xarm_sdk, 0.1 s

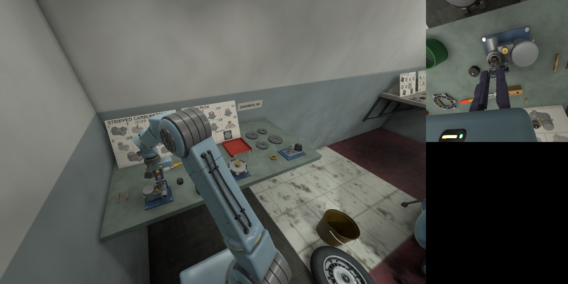R 521 224 935, -21 0 -98, -1 100 0, 13. Camera 21 151 1468, 74 -31 -60, -38 -92 0
arm.set_servo_cartesian([520.9, 224.1, 934.9, 179.9, -12.1, -179.6])
arm.set_gripper_position(156)

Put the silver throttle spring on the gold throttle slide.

arm.set_servo_cartesian([521.2, 224.1, 929.9, 179.8, -13.4, -179.6])
arm.set_gripper_position(0)
